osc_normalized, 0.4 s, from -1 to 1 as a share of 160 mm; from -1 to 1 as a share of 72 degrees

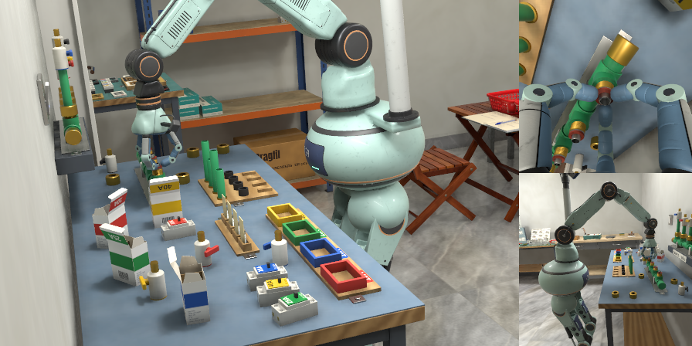R 549 132 92, 1 0 -100, 100 2 1, 18, tips 0 -19 133, 14 7 132, -14 8 132. Base. Camera 714 1767 574, -24 -92 -30, -96 27 -8

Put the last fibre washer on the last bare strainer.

[0.000, 0.000, 0.006, 0.000, 0.000, 0.000, 0.80, 0.000, -0.007, 0.000, 0.016, 0.007, 0.008, -0.014, 0.002, 0.006, 0.000, 0.000, 0.000]
